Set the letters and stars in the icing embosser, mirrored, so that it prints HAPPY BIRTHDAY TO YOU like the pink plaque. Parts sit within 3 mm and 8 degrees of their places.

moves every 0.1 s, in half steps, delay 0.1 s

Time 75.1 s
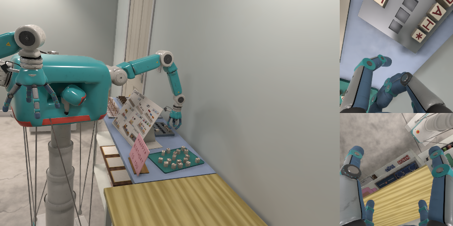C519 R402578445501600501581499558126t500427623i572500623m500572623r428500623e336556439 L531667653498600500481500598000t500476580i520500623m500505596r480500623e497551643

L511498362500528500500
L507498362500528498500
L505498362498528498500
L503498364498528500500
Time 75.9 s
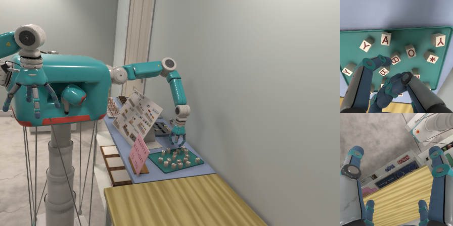C519 R402578445501600501581499558126t500427623i572500623m500572623r428500623e336556439 L534667592499600501525500597000t500476579i520500623m500505596r480500623e505565638

L494504373500526498500e532576441
L494508389498522500500e526566436
L495512425498514500500e514550455
L495514463500508500500e507532472
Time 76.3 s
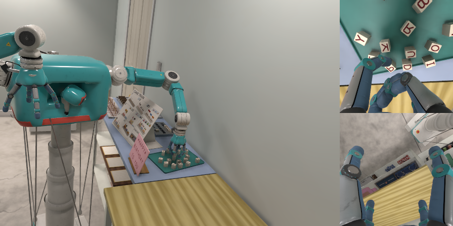C519 R402578445501600501581499558126t500427623i572500623m500572623r428500623e336556439 L533668564500600500543500590000t500476580i520500623m500505596r480500623e512582625

L497520490
L498522498
L498514502
hold
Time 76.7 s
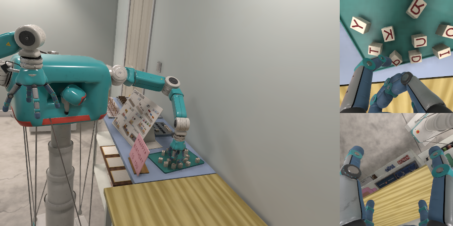C519 R402578445501600501581499558126t500427623i572500623m500572623r428500623e336556439 L532673559500600501547500589000t500476579i520500623m500505596r480500623e513587621

hold
hold
L498510502
L498522504500502500500
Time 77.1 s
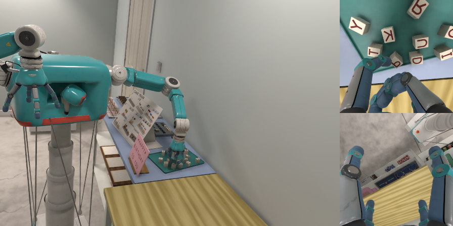C519 R402578445501600501581499558126t500427623i572500623m500572623r428500623e336556439 L532674559500600500546500589000t500476580i520500623m500505596r480500623e513588621

L498526504
L498520502
L498512500
hold
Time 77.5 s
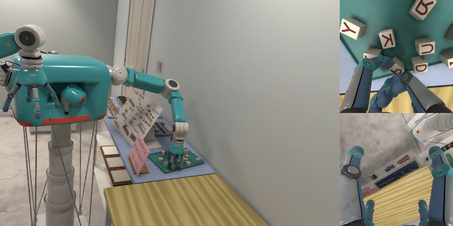C519 R402578445501600501581499558126t500427623i572500623m500572623r428500623e336556439 L532679560500600501547500588000t500476580i520500623m500505596r480500623e513591620

hold
hold
Li493500500r506500500
hold
hold
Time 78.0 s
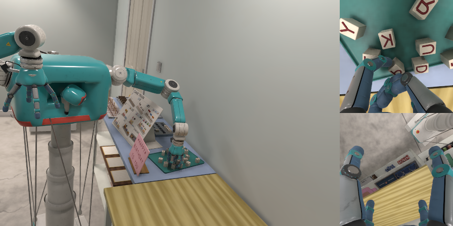C519 R402578445501600501581499558126t500427623i572500623m500572623r428500623e336556439 L532680560500600500547500588000t500476580i517500624m500505596r482500624e513591620

Li495500499r505500499
Li493500498r508500498
Li491500496r511500496
Li489500495r513500495
Li487500494r514500493
Li487500493
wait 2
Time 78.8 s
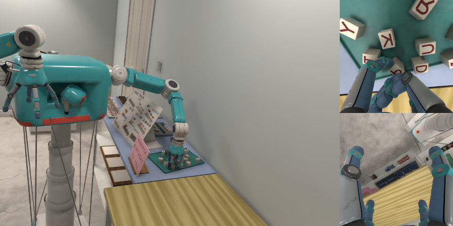C519 R402578445501600501581499558126t500427623i572500623m500572623r428500623e336556439 L532680560500600500547500588000t500476579i516500624m500506596r485500624e513591620

L500478502
L500458502
L500448502
L497450506
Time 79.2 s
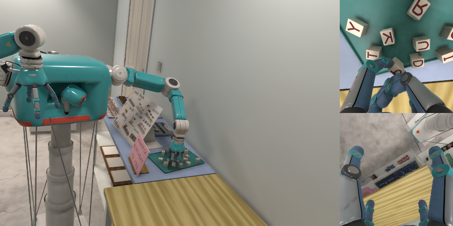C519 R402578445501600501581499558126t500427623i572500623m500572623r428500623e336556439 L532674560500600500547500588000t500476580i516500624m500505596r485500624e513589621

L497462530500494500500
L498474560500488500500
L500486592498484500500
L499494616500480500500
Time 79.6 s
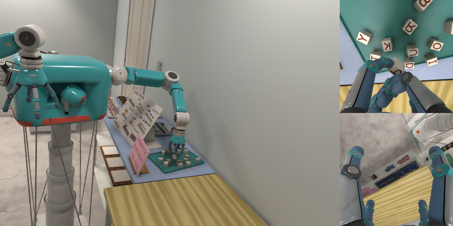C519 R402578445501600501581499558126t500427623i572500623m500572623r428500623e336556439 L532667569500600500542500591000t500476579i516500624m500505596r485500624e511580627

L498498628500476500500
L496498630500476500500
L494496632500476500500
L496496632500474500500
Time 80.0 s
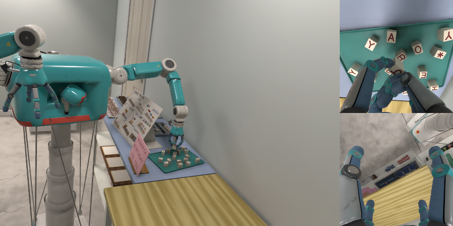C519 R402578445501600501581499558126t500427623i572500623m500572623r428500623e336556439 L531667597500600500525500597000t500476580i516500624m500505596r485500624e504564639

L494498630500476502500
L492498630502476502500
L492498630502476500500
L490498630500476500500
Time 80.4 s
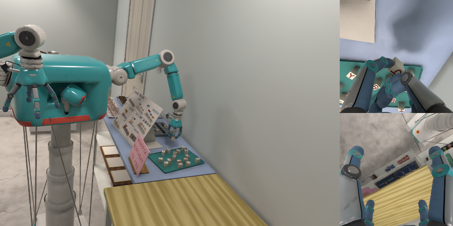C519 R402578445501600501581499558126t500427623i572500623m500572623r428500623e336556439 L530667625499600501506499600000t500476580i516500624m500505596r485500624e499551641

L486498631500474500500
L484498631502474500500
L480498627500476500500
L474498626500476500500
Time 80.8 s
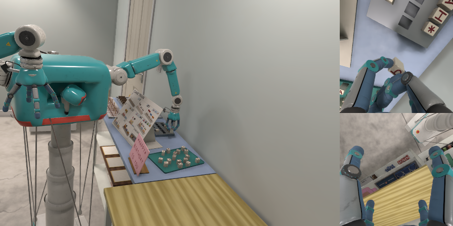C519 R402578445501600501581499558126t500427623i572500623m500572623r428500623e336556439 L527667654500600501486499599000t500476579i516500624m500506596r485500624e496549643

L468500628500474500500
L466502625500474502500
L467506613500476500500
L469510600500480500500
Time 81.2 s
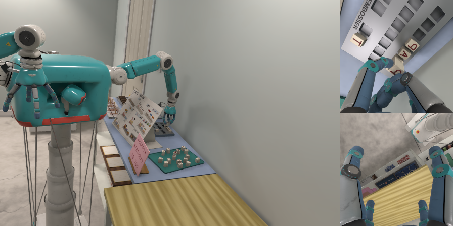C519 R402578445501600501581499558126t500427623i572500623m500572623r428500623e336556439 L520668682499600500468499595000t500476580i516500624m500505596r485500624e497555645

L478514568500486500500
L489520535500492498500e508542503
L495524514e508534497
L500526502
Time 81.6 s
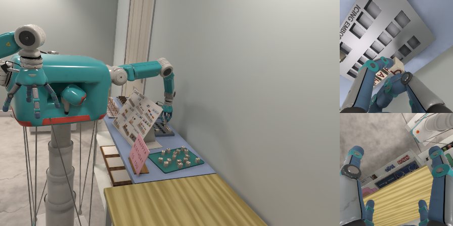C519 R402578445501600501581499558126t500427623i572500623m500572623r428500623e336556439 L516672694500600500459500591000t500476579i516500624m500505596r485500624e499565647

L498516500
hold
hold
L500498500
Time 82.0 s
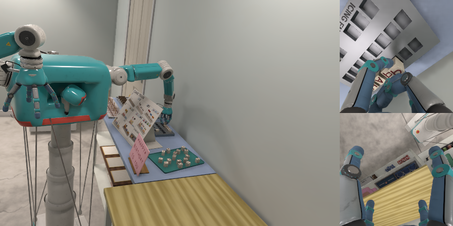C519 R402578445501600501581499558126t500427623i572500623m500572623r428500623e336556439 L516675694500600500459500591000t500476580i516500624m500505596r485500624e500569647

hold
L500502500500498500500
L500506500500498498500
L500510502
L500512502
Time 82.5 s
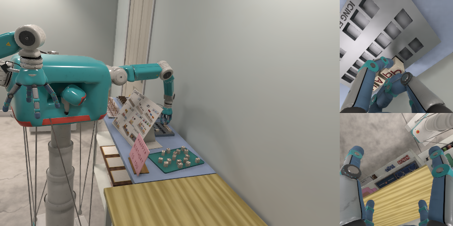C519 R402578445501600501581499558126t500427623i572500623m500572623r428500623e336556439 L517676694500600500458500591000t500476580i516500624m500505596r485500624e500570647

L500514500
L500516498
L500516500
L500512500
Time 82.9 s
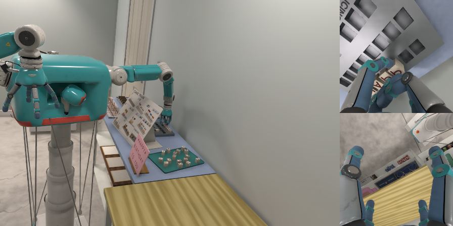C519 R401578445501600501581499558126t500427623i572500623m500572623r428500623e336556439 L517678694501600501458500591000t500476579i515500624m500505596r485500624e500573647

L500504498
L500500498i496500499r502500499
L500500500i494500499
Li491500498r504500498
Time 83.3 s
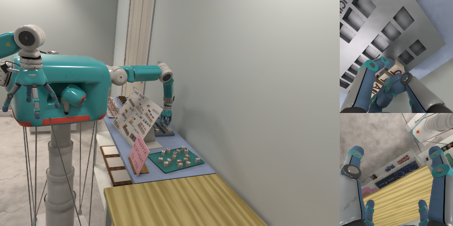C519 R402578445501600501581499558126t500427623i572500623m500572623r428500623e336556439 L517679695501600501458500591000t500476580i516500624m500505596r485500624e500573647

Li489500497r507500497
L500500500i487500495r509500496
Li492500497r502500498
Li494500497r499500498
Li496500497r496500498
Li499500498r495500499
Li501500499r495500500
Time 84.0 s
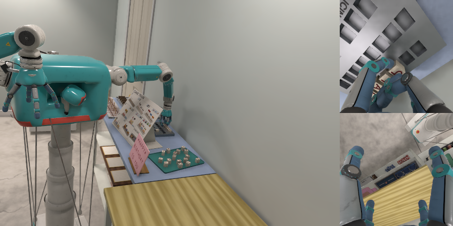C519 R401578445501600501581499558126t500427623i572500623m500572623r428500623e336556439 L516679694500600500458500591000t500476580i515500624m500505596r482500623e500573647

Li503500500r499500502
Li504500501r501500502
Li504500502r503500501
Li501500502
Li500500501
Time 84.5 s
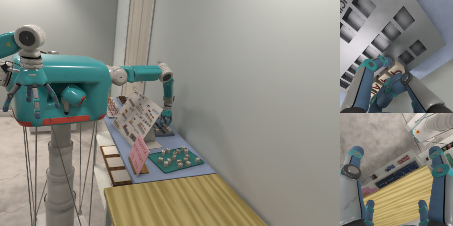C519 R402578445501600501581499558126t500427623i572500623m500572623r428500623e336556439 L517679695501600501458500591000t500476580i519500624m500505596r480500624e500573647

Li499500501
Li499500500
Li499500500
L500496500
L500480500i499500499
L502462498i500500499
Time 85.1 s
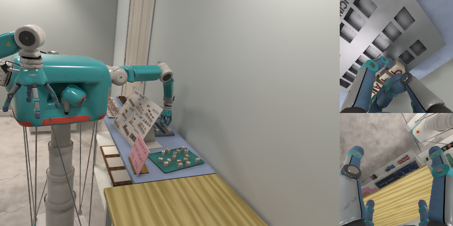C519 R402578445501600501581499558126t500427623i572500623m500572623r428500623e336556439 L517678694500600500458500591000t500476580i517500625m500505596r481500624e500573647

L507452487500506500500i501500499
L517452469500516500500
L532464441498530500500i502500500
L546476414500542500500r499500500
